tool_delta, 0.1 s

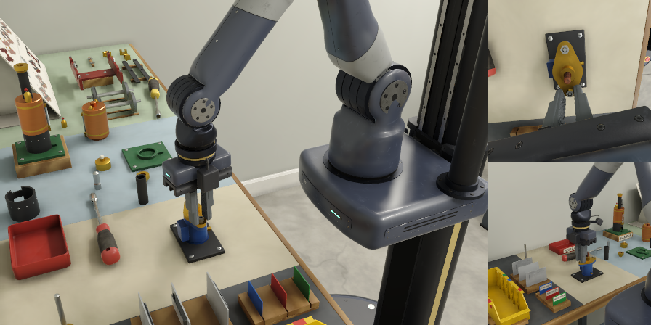R -78 575 759, 1 100 0, 82 -1 57, 16. Base. Camera 1519, 0 52 85, 100 0 0

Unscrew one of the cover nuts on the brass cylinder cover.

R500500500500500553500 B500500500
